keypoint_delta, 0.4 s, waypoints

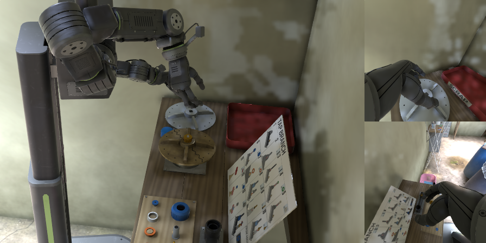R 91 776 1178, 60 77 20, -21 39 -90, 40, tips 12 13 104, 20 66 105, 5 66 105, -8 34 55, -18 32 50. L 66 1130 1746, 74 64 -20, -26 0 -97, 42, tips 13 -2 105, 13 -77 105, 5 -36 62, -8 -34 55, -18 -33 50. Base. Camera 1279, 3 59 81, 100 -6 0

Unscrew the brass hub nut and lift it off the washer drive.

R501511495504489511500499517t500500500i500500500m500500500r500500500l500500500 L499500501499501494502500503t500500500i500500500m500499499r500500500l500500500 B500500500
